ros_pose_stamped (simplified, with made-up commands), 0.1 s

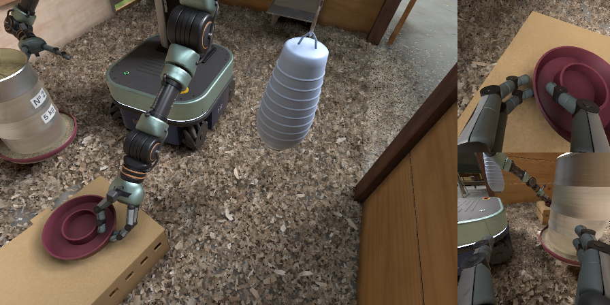R 245 -391 275, 41 89 -19, 91 -41 6, 126, tips 0 -75 146, 12 74 147, -12 74 147. L 664 191 178, 74 -6 -68, 1 -100 10, 22, tips 0 29 145, 12 -14 147, -12 -7 145. Camera 817 533 825, -62 -20 -76, -37 93 6
right_pose: {position: {x: 0.2454, y: -0.3915, z: 0.2752}, orientation: {x: -0.638, y: -0.435, z: -0.544, w: 0.328}}
right_gripper: {position: 0.1261}
right_thumb: {thumb_x: 0.0000, thumb_y: -0.0749, thumb_z: 0.1456}
right_index: {index_x: 0.0115, index_y: 0.0736, index_z: 0.1467}
right_middle: {middle_x: -0.0115, middle_y: 0.0736, middle_z: 0.1467}
left_pose: {position: {x: 0.6639, y: 0.1911, z: 0.1780}, orientation: {x: 0.915, y: 0.027, z: 0.401, w: 0.042}}
left_gripper: {position: 0.0221}
left_thumb: {thumb_x: 0.0000, thumb_y: 0.0287, thumb_z: 0.1455}
left_index: {index_x: 0.0115, index_y: -0.0144, index_z: 0.1469}
left_middle: {middle_x: -0.0115, middle_y: -0.0067, middle_z: 0.1454}

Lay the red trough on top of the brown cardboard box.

left_pose: {position: {x: 0.6632, y: 0.1974, z: 0.1881}, orientation: {x: 0.915, y: 0.027, z: 0.401, w: 0.042}}
left_gripper: {position: 0.0484}
left_thumb: {thumb_x: 0.0000, thumb_y: 0.0379, thumb_z: 0.1455}
left_index: {index_x: 0.0115, index_y: -0.0355, index_z: 0.1469}
left_middle: {middle_x: -0.0115, middle_y: -0.0303, middle_z: 0.1465}
